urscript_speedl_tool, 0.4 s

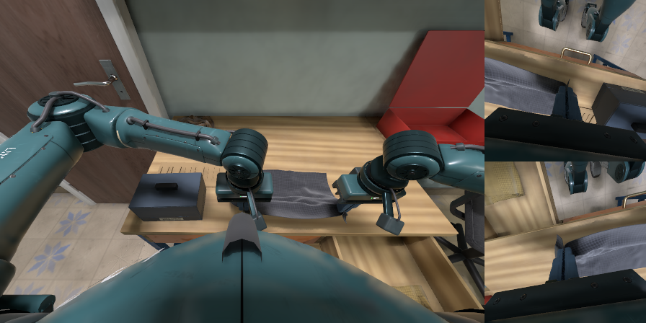R 257 400 199, 0 100 9, -100 0 -1, 2. L 4 398 203, 0 100 10, -100 0 0, 2. Base. Head 0 49. Camera 1297, 0 75 66, 100 0 0

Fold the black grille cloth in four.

speedl(in_tool([0.012, -0.007, -0.084, 0.00, 0.24, -0.01]), a=5) # right
rq_move(255) # right
speedl(in_tool([0.011, 0.000, -0.084, 0.01, 0.24, 0.00]), a=5) # left
rq_move(255) # left
set_base([0.000, 0.000, 0.000])
set_head([0.00, 0.00])
